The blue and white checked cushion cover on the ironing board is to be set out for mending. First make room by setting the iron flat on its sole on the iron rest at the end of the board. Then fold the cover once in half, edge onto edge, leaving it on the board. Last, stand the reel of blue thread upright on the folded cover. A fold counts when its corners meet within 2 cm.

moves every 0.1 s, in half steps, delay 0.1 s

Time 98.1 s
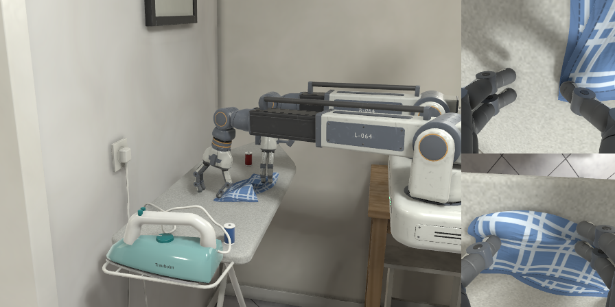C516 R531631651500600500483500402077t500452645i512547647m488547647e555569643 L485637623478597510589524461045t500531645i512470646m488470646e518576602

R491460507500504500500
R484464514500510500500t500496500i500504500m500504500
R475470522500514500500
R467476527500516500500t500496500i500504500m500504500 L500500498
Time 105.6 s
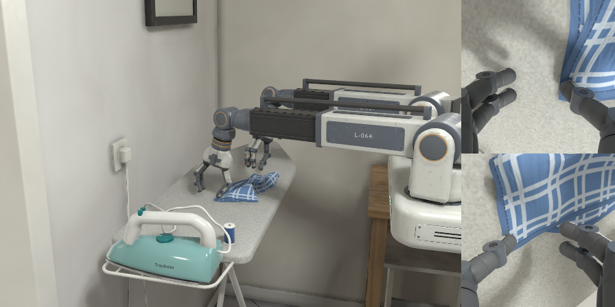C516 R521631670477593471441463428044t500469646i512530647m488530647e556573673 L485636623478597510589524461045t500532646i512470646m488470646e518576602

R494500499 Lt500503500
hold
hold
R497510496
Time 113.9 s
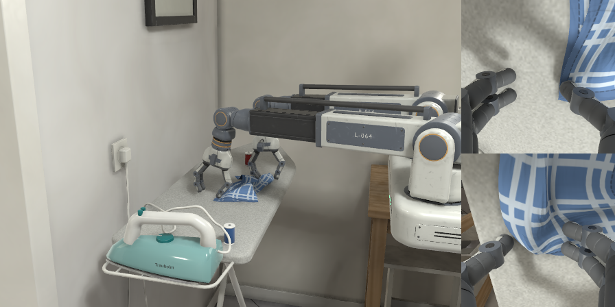C516 R531638663505600499404505527048t500467645i512532646m488531646e551575653 L485636623478597510589524461045t500531645i512470646m488470646e518576602

R496498501t500506499i500494499m500494499
R498498500t500500501i500499500m500499500
R498498500t500505499i500496499m500496499
R496498501t500502501i500498501m500498501
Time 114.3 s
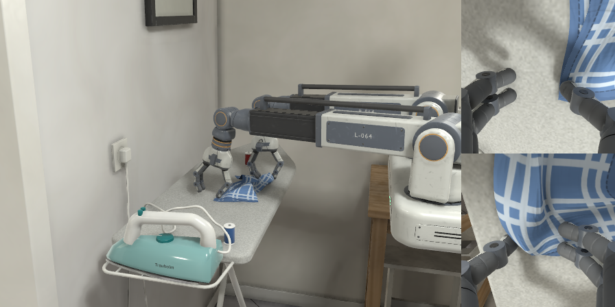C516 R530638663505600498404505527040t500470645i512528646m488527646e550575654 L485636623478597510589524461045t500531645i512470646m488470646e518576602

Rt500504499i500498500m500498500
R496498501t500509498i500494499m500494499
Rt500515495i500489497m500489497
R496498501t500514496i500489497m500489497
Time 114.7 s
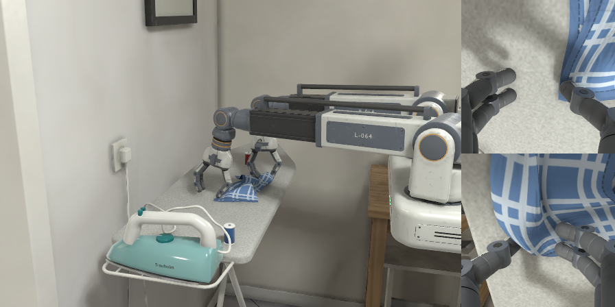C516 R529638664505600498404505527030t500477644i512524646m488523646e549575654 L485636623478597510589524461045t500531645i512470646m488470646e518576602

Rt500510497i500491498m500490498
R496498499t500506499i500493499m500493499
Rt500505500i500494500m500494500
R496496501t500505500i500494500m500495500
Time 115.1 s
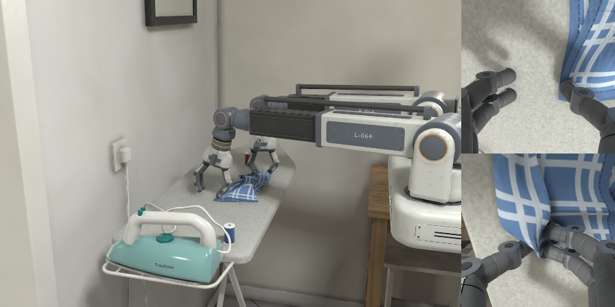C516 R528638664505600498404505527007t500489641i512514644m488512644e548575654 L485636623478597510589524461045t500531645i512470646m488470646e518576602

Rt500506499i500494499m500495499
R498498500t500506498i500493498m500494498
R498498500t500507498i500492498m500494499
R496498501
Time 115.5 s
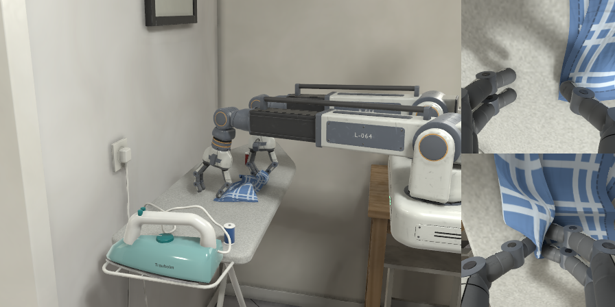C516 R527638664505600498404505527004t500491642i512513645m488510644e547575654 L485636623478597510589524461045t500531645i512470646m488470646e518576602

R496498501
R496498501t500507498i500490497m500494498
Rm500494498
Rt500508497
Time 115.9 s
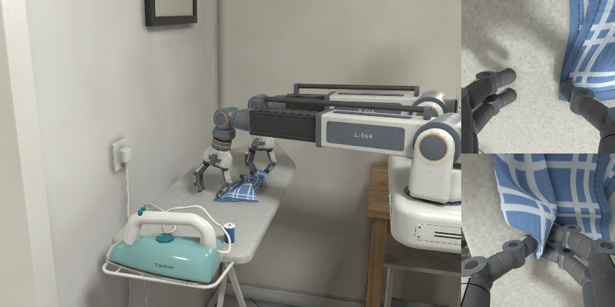C516 R526637664505600499404505527002t500492642i512513646m488508644e546575655 L485636623478597510589524461045t500531645i512470646m488470646e518576602

Ri500490496m500494498
Ri500489496
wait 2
R504486501495500505500m500493498
R508474503491498507500
R512468502487496510500t500508497
R514466500487496510500i500490496m500493497
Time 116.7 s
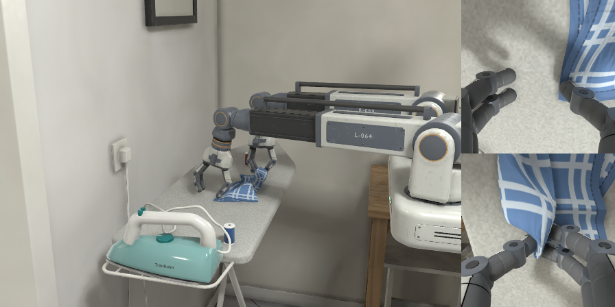C516 R527635665502600495404503527001t500492642i512511646m488508645e548573657 L485636623478597510589524461045t500531645i512470646m488470646e518576602

R514464498485496510500t500508497m500492497
R511462494485496510500t500508497
R511460492485496510500
R511458488485496510500t500509496i500491496m500491496
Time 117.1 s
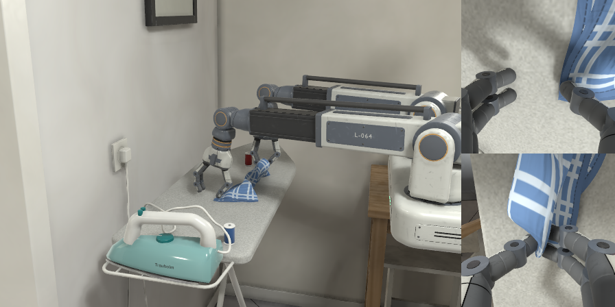C516 R529627664494598484403498523000t500493643i512510646m488509646e556566662 L485636623478597510589524461045t500531645i512470646m488470646e518576602

R508458487485496512500
R508460485485496512500i500490496
R508464487487496510500
R507468489489498508500
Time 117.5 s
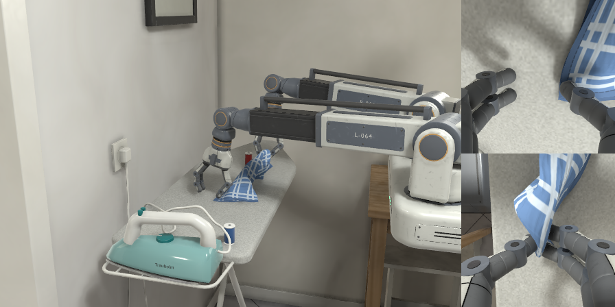C516 R531620662488596474402493521000t500493643i512510646m488509646e560562664 L485636623478597510589524461045t500531645i512470646m488470646e518576602

R505480493
hold
hold
hold
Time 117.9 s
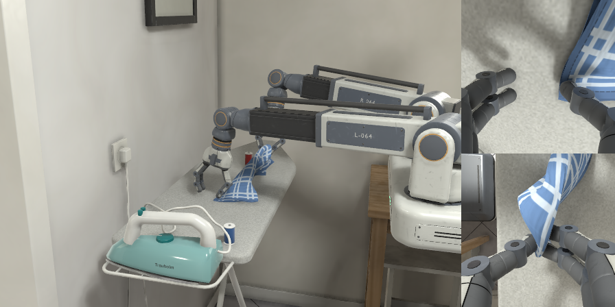C516 R532615660485594470403491521000t500493643i512510646m488509646e562560665 L485636623478597510589524461045t500531645i512470646m488470646e518576602

hold
hold
hold
R487498506503502506500
R471496512506504511500
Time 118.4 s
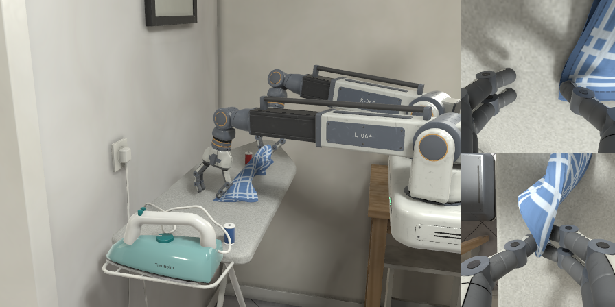C516 R531616660485594470403491521000t500493643i512510646m488509646e562560665 L485636623478597510589524461045t500531645i512470646m488470646e518576602

R458496518508506515500
R450494521508506517500
R448496521509508519500
R450500521511508521500
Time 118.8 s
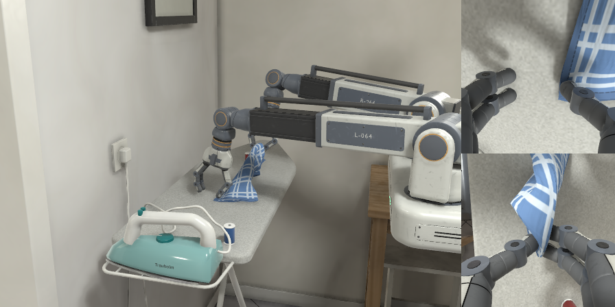C516 R522615664473593475405479524000t500493643i512510646m488509646e559560666 L485636623478597510589524461045t500531645i512470646m488470646e518576602

R464512519510508517500
R480524517508506513500
R498532512
R511534507
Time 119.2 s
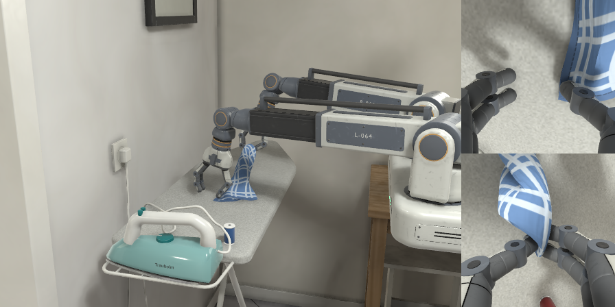C516 R515619669462591483409467527000t500493643i512510646m488509646e559565666 L485636623478597510589524461045t500531645i512470646m488470646e518576602

R519534504500500502500
R522534501
R522532499
R520526497
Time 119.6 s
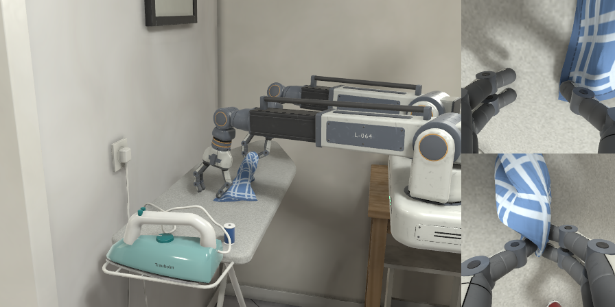C516 R518627670461590483410466527000t500493643i512510646m488509646e563571666 L485636623478597510589524461045t500531645i512470646m488470646e518576602

R522522495
R522518495
R522518495
R522518495
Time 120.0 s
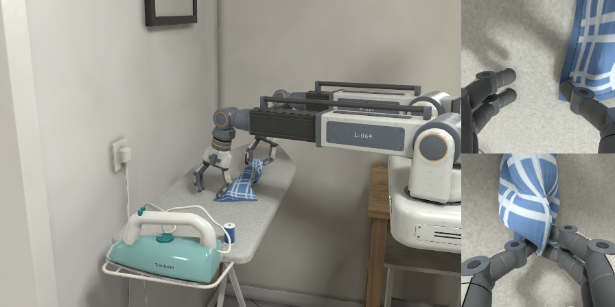C516 R522632669461590483410466527000t500493643i512510646m488509646e567575665 L485636623478597510589524461045t500531645i512470646m488470646e518576602

R522518495
R518514496
R512508496
Lt500503501
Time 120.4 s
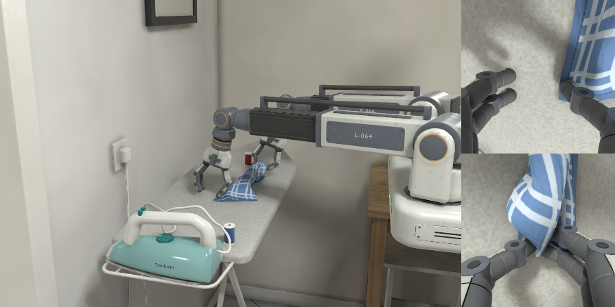C516 R526636668461590483410466527000t500493643i512510646m488509646e571578664 L485636623478597510589524461045t500531645i512470646m488470646e518576602

hold
hold
R500494498502500498500
R496482499505502493500 L500500498504500499500
R492466497508502487500 L499500496508500499500
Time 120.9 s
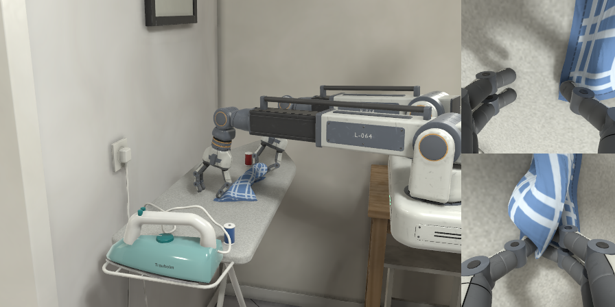C516 R527636668462591483410467527000t500493643i512510646m488509646e570577664 L485636623478597510589524461045t500532646i512470646m488470646e518576602

R489454493510502483500 L499502494514500498500
R489448493511502480500 L499502494516500496500
R487446492511504480500 L499502492518500496500
R485446490511504480500 L499502492520500495500
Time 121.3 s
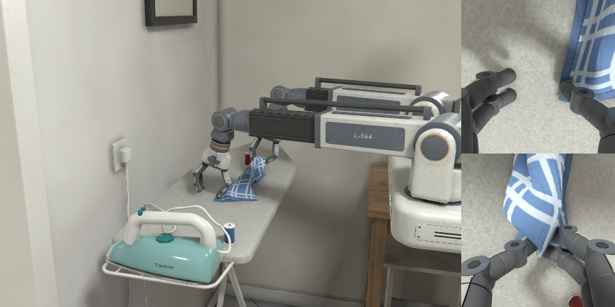C516 R525626668474596491406477526000t500493643i512510646m488509646e561566659 L485636623481596519590525463045t500532646i512470646m488470646e516576595

R486446486513502480500 L499502492520500495500t500502500
R485444480514502482500 L499502494518502498500
R483442476514502482500 L499502494518500498500
R483442476514502482500 L501504494520500495500
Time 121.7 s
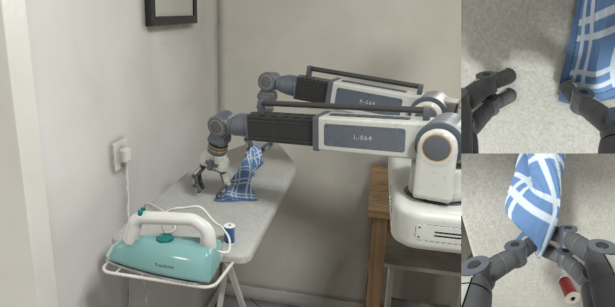C516 R521615665487599501404487526000t500493643i512510646m488509646e551555652 L484636622484594531590527466045t500532645i512470646m488470646e515577588

R482446474514502482500 L499504492520500495500
R482448472514502484500 L499502494518500496500
R482452470517502488500 L499504494518500496500t500502501
R484456468519502489500 L499504494518502496500
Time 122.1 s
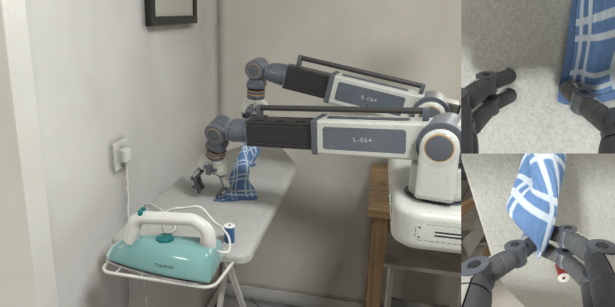C516 R518604659499599512404496527000t500493643i512510646m488509646e541547643 L484636621488589543592527470045t500532645i512470646m488470646e513580581

R484458468519500489500 L499504494518502498500
R484462468517500490500 L499504494516500498500
R486466472515500492500 L499504496512500498500
R489474477513500494500 L500504498508500499500
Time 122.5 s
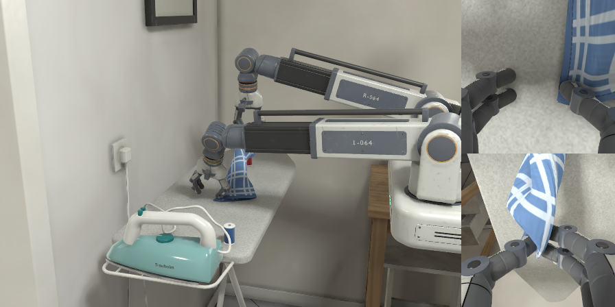C516 R514596653506597525404499527000t500493643i512510646m488509646e534541632 L484636620491584554592527473044t500531645i512470646m488470646e512582576

R494484487
L500502500
R502498500 Lt500503501
hold
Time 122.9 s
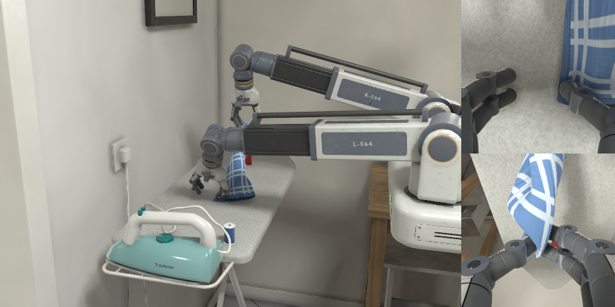C516 R513593651508595530404500527000t500493643i512510646m488509646e532540629 L484636620492583556593527474044t500531645i512470646m488470646e512583575

hold
hold
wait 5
R500510514493500505500
R496522531483500510500
